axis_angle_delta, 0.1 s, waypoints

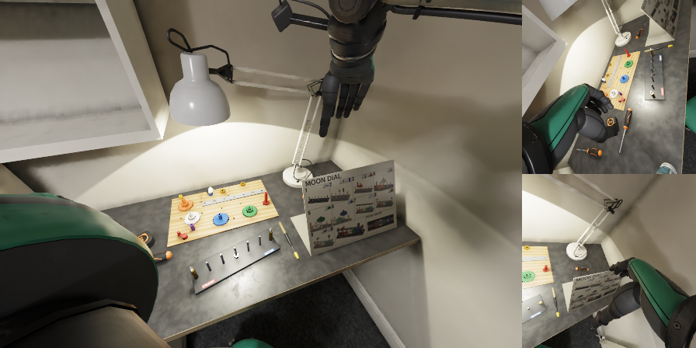R 487 85 524, 0 0 -100, 100 0 0, 96, tips 15 -12 123, 21 106 124, 4 106 125, -13 107 122, -28 104 102. L 78 487 356, 0 0 -100, -100 0 0, 31, tips 15 -24 124, 21 -69 125, 4 -70 125, -12 -71 122, -28 -72 109. Base. Camera 93 41 671, 69 38 -62, 47 -88 -2

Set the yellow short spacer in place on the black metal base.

right position: 0.1 0.1 -0.1
left position: 0.2 0.0 -0.1; rotation: 0.82 0.47 -0.34 0.2; gripper: 3.0; thumb: 0.0 0.0 0.0; index: 0.0 0.0 0.0; middle: 0.0 -0.1 0.0; ring: 0.0 -0.1 0.0; little: 0.0 0.0 0.0
base: -2.3 3.1 -7.8
